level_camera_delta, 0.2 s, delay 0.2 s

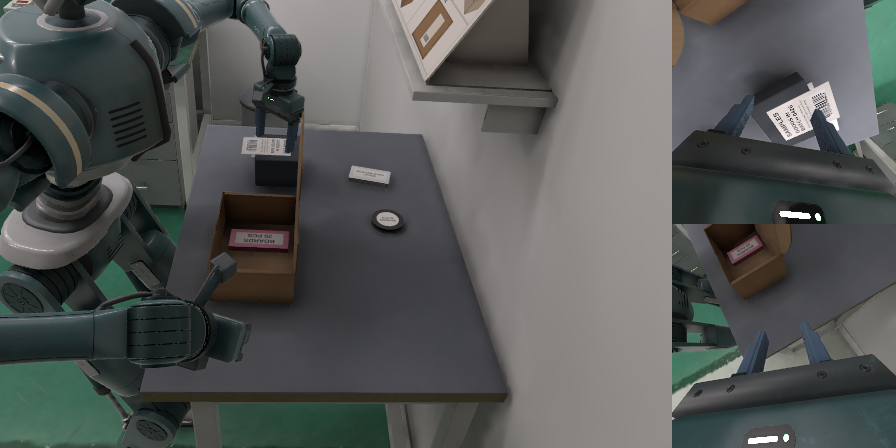R -104 613 513, 19 74 65, 96 0 -29, 46. L -85 661 1111, -6 100 -1, -79 -5 61, 80. Base. Camera 1605, 5 63 78, 100 -8 0

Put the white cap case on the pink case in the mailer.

R500500500 L585499528504409494500
